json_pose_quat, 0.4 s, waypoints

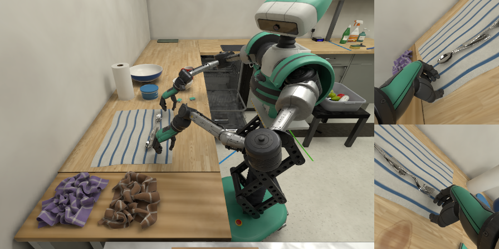R 529 -176 955, -1 0 -100, 100 4 -1, 30, tips 15 24 124, 21 70 125, 4 70 125, -12 70 122, -27 72 109. L 514 172 951, 0 0 -100, -100 -1 0, 30, tips 15 -24 124, 21 -69 125, 4 -69 125, -12 -70 121, -27 -72 109. Base. Camera 397 856 1557, 2 -82 -57, -100 -2 -1
{"right": {"position": [0.529, -0.176, 0.955], "rotation": [0.004, -0.691, -0.723, 0.004], "gripper": 0.030, "thumb": [0.015, 0.024, 0.124], "index": [0.021, 0.070, 0.125], "middle": [0.004, 0.070, 0.125], "ring": [-0.012, 0.070, 0.122], "little": [-0.027, 0.072, 0.109]}, "left": {"position": [0.514, 0.172, 0.951], "rotation": [0.001, -0.712, 0.702, -0.002], "gripper": 0.030, "thumb": [0.015, -0.024, 0.124], "index": [0.021, -0.069, 0.125], "middle": [0.004, -0.069, 0.125], "ring": [-0.012, -0.070, 0.121], "little": [-0.027, -0.072, 0.109]}, "base": [0.000, 0.000, 0.000]}

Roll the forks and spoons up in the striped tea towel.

{"right": {"position": [0.531, -0.174, 0.950], "thumb": [0.015, 0.025, 0.124], "index": [0.021, 0.069, 0.125], "little": [-0.027, 0.073, 0.109]}, "left": {"position": [0.514, 0.172, 0.948], "rotation": [-0.002, -0.712, 0.702, 0.000], "thumb": [0.015, -0.025, 0.124], "index": [0.021, -0.070, 0.125], "ring": [-0.012, -0.070, 0.122]}}
